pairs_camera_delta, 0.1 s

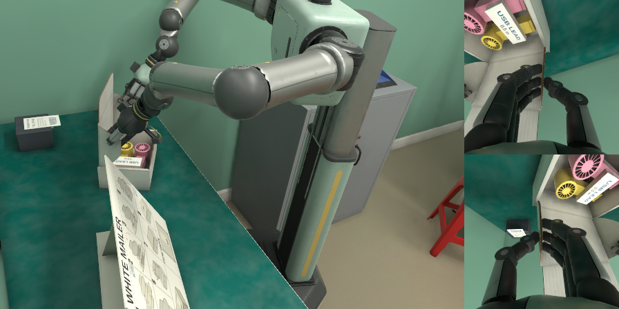R -361 -182 1290, -63 76 18, 47 56 -68, 0, tips 0 -11 145, 23 7 147, 0 5 147, -23 3 146. L -343 -44 1095, -67 46 58, -33 51 -79, 0, tips 0 10 144, 23 -6 147, 0 -6 146, -23 -5 146. Base. Camera 1622, 12 -81 -57

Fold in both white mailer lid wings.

R: position x=+4 y=+11 z=-13 rotation rx=-1.8 ry=+11.7 rz=+8.2 thumb thumb_x=+0 thumb_y=+12 thumb_z=-5 index index_x=+0 index_y=-7 index_z=-3 middle middle_x=+0 middle_y=-5 middle_z=-2 ring ring_x=+0 ring_y=-3 ring_z=-2 | L: position x=+1 y=-7 z=+15 rotation rx=+1.6 ry=-11.7 rz=-8.5 thumb thumb_x=+0 thumb_y=-11 thumb_z=-5 index index_x=+0 index_y=+7 index_z=-3 middle middle_x=+0 middle_y=+3 middle_z=-1 ring ring_x=+0 ring_y=+5 ring_z=-1 | base forward=+0 left=+0 turn_left=+0.0
